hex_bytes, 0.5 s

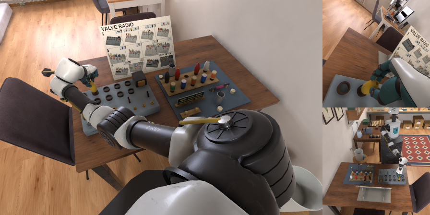R -343 568 567, 0 100 10, -7 -10 99, 15, tips 15 32 123, 25 61 125, 6 64 125, -10 43 56, -22 42 51. Base. Head -49 53. Camera 699, 2 80 59, 100 -2 0

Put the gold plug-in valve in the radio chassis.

8298546DA8097FC7FFFE9800800800800800800800800800800800800800800800800800800800800
